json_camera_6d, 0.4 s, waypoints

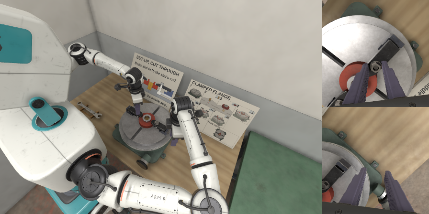R 59 158 713, -5 63 77, 4 77 -63, 41. L -140 19 872, -6 63 77, -29 -75 59, 29. Base. Camera 862, 6 -64 -77
{"right": {"position": [0.059, 0.158, 0.713], "rotation": [0.998, 0.006, 0.066, 0.038, 0.773, -0.633], "gripper": 0.041}, "left": {"position": [-0.140, 0.019, 0.872], "rotation": [-0.955, 0.191, -0.228, -0.292, -0.750, 0.594], "gripper": 0.029}, "base": [0.000, 0.000, 0.000]}

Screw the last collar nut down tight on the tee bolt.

{"right": {"position": [0.059, 0.157, 0.713], "rotation": [0.998, 0.006, 0.066, 0.038, 0.774, -0.633], "gripper": 0.041}, "left": {"position": [-0.140, 0.020, 0.873], "rotation": [-0.326, 0.716, -0.617, -0.943, -0.288, 0.164], "gripper": 0.029}, "base": [0.000, 0.000, 0.000]}
